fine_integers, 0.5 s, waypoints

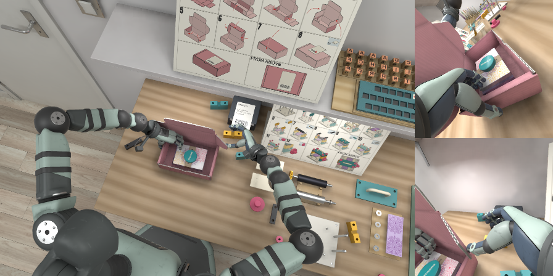R 575 -99 915, -12 86 -49, 99 14 0, 63, tips 12 4 105, 18 80 106, 3 80 105, -11 80 102. L 477 116 821, -13 -7 -99, -38 92 -2, 63, tips 13 0 105, 18 -78 105, 3 -74 105, -10 -78 102. Base. Camera 173 -190 1980, 32 15 -94, 38 -92 -1
57525,-9914,91471,-14502,-16653,-8440,6295,1207,418,10474,1760,7964,10558,333,7982,10532,-1053,8027,10187,47683,11641,82125,5850,-29462,671,6326,1268,-41,10474,1802,-7837,10537,343,-7416,10476,-1012,-7829,10194,0,0,0

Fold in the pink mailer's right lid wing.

54897,-5200,92319,-14456,-16641,-8363,7154,1310,-489,10397,1755,7983,10555,331,8048,10528,-1057,8008,10189,47475,12097,80465,5992,-29138,-62,7242,1281,-110,10470,1788,-7848,10539,-76,-9328,10579,-1007,-7848,10193,38,33,0
